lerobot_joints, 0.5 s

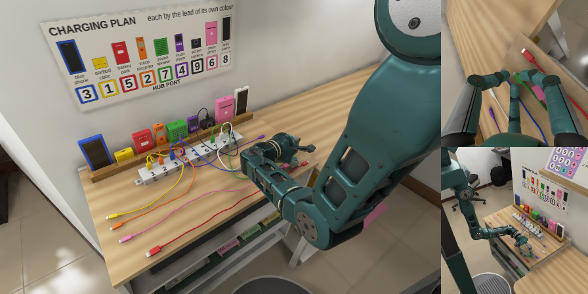R joints 10 -4 81 -91 -73 -78, 362 -260 27, 9 -73 -68, -9 67 -73, 22, tips 0 -19 152, 17 10 152, -17 10 152. Torso joints 752. Base. Camera 10 283 592, 61 -42 -67, -55 -83 1
{"j1.pos": 9.9, "j2.pos": -4.1, "j3.pos": 81.2, "j4.pos": -91.1, "j5.pos": -72.6, "j6.pos": -77.6, "grip.pos": 15, "thumb_x.pos": 0.0, "thumb_y.pos": -18.9, "thumb_z.pos": 152.5, "index_x.pos": 16.5, "index_y.pos": 9.5, "index_z.pos": 152.5, "middle_x.pos": -16.6, "middle_y.pos": 9.6, "middle_z.pos": 152.3, "t1.pos": 752.3, "forward.pos": 0.0, "left.pos": 0.0, "turn_left.pos": 0.0}

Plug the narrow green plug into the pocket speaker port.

{"j1.pos": 10.4, "j2.pos": -3.4, "j3.pos": 78.9, "j4.pos": -91.8, "j5.pos": -72.1, "j6.pos": -75.7, "grip.pos": 14, "thumb_x.pos": 0.0, "thumb_y.pos": -17.4, "thumb_z.pos": 152.5, "index_x.pos": 15.5, "index_y.pos": 8.9, "index_z.pos": 152.5, "middle_x.pos": -15.6, "middle_y.pos": 9.0, "middle_z.pos": 152.3, "t1.pos": 752.3, "forward.pos": 0.0, "left.pos": 0.0, "turn_left.pos": 0.0}
